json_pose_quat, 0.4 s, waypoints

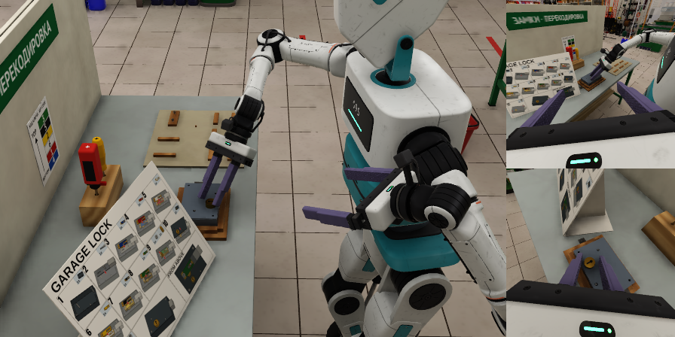R 495 -82 69, 48 45 -75, 69 -73 0, 40. L 274 247 319, 53 -75 -41, -78 -62 13, 128. Base. Camera 573 1113 1043, -13 -80 -59, -99 16 0
{"right": {"position": [0.495, -0.082, 0.069], "rotation": [0.130, -0.870, -0.345, -0.327], "gripper": 0.040}, "left": {"position": [0.274, 0.247, 0.319], "rotation": [0.283, 0.770, -0.333, 0.465], "gripper": 0.128}, "base": [0.000, 0.000, 0.000]}

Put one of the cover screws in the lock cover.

{"right": {"position": [0.487, -0.139, 0.096], "rotation": [0.110, -0.890, -0.296, -0.330], "gripper": 0.026}}
